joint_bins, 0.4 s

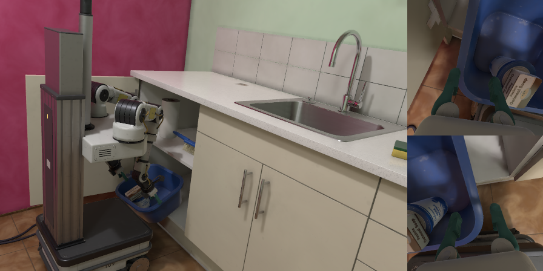R joints -39 95 3 102 29 -49 6, 318 -27 148, 55 3 -83, 10 -99 3, 51. L joints 25 99 -7 109 -20 -62 -1, 281 279 148, 55 2 -84, 9 -100 4, 52. Torso joints 395. Camera -580 -1396 1054, 62 72 -31, 78 -61 12

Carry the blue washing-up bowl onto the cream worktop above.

128 128 128 128 128 128 128 182 133 134 122 111 120 135 135 183 128
